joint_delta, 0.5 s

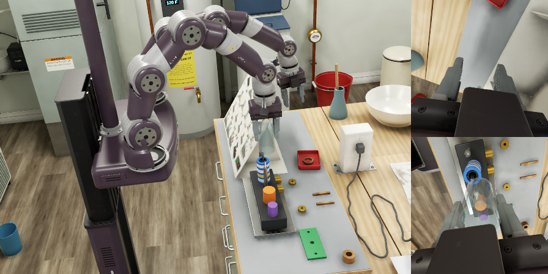R joints -14 14 24 97 0 44 -75, 432 -95 268, 1 0 -100, 100 -1 1, 52. L joints 3 38 32 55 0 49 -84, 590 217 203, 12 0 -99, -98 -17 -12, 51. Torso joints 879. Base. Camera 221 -1419 1131, 1 84 -54, 99 -7 -9

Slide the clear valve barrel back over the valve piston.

R471488503514508499522492 L500499501501500499500500 B500500500
